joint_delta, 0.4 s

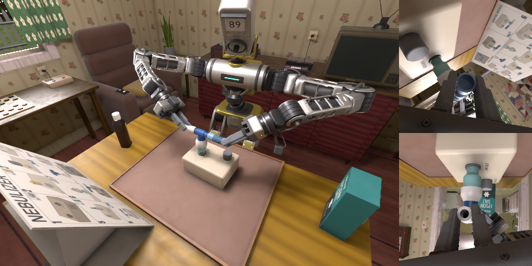R joints 114 45 -111 102 -34 29 -64, 495 -27 182, 24 84 -48, -96 13 -26, 17. L joints 107 63 -99 106 123 -37 96, 512 143 182, 44 -74 -51, 71 -7 71, 24. Torso joints 341. Base. Camera 951 299 584, -68 -40 -62, -49 87 -3

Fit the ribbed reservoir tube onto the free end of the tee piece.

R501489498500498492505491 L503478493512479522534490 B500500500
